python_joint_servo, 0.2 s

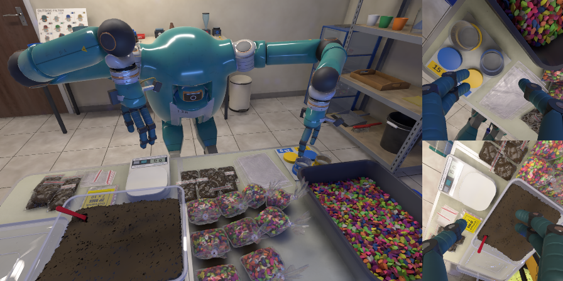R joints 119 74 -58 108 105 -106 36, 494 -201 261, 0 0 -100, 88 48 0, 74, tips 0 -49 146, 12 42 147, -12 42 147. L joints 96 93 -60 112 -84 85 -6, 491 334 127, 0 -1 -100, 64 -77 1, 74, tips 0 49 146, 12 -43 147, -12 -43 147. Torso joints 269. Base. Camera 1019 -131 576, -80 19 -56, 24 97 -1
right.servo_j([2.085, 1.293, -1.007, 1.882, 1.825, -1.842, 0.628])
right.gripper.move(0.074)
right.move_thumb(0.000, -0.049, 0.146)
right.move_index(0.012, 0.042, 0.147)
right.move_middle(-0.012, 0.042, 0.147)
left.servo_j([1.672, 1.618, -1.042, 1.952, -1.474, 1.492, -0.110])
left.gripper.move(0.074)
left.move_thumb(0.000, 0.049, 0.146)
left.move_index(0.012, -0.043, 0.147)
left.move_middle(-0.012, -0.043, 0.147)
torso.move(0.269)
base.move(0.000, 0.000, 0.000)

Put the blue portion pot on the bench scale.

right.servo_j([2.105, 1.248, -1.031, 1.784, 1.794, -1.851, 0.800])
right.gripper.move(0.068)
right.move_thumb(0.000, -0.044, 0.146)
right.move_index(0.012, 0.039, 0.147)
right.move_middle(-0.012, 0.039, 0.147)
left.servo_j([1.657, 1.628, -1.046, 1.934, -1.486, 1.476, -0.113])
left.gripper.move(0.073)
left.move_thumb(0.000, 0.046, 0.146)
left.move_index(0.012, -0.045, 0.147)
left.move_middle(-0.012, -0.045, 0.147)
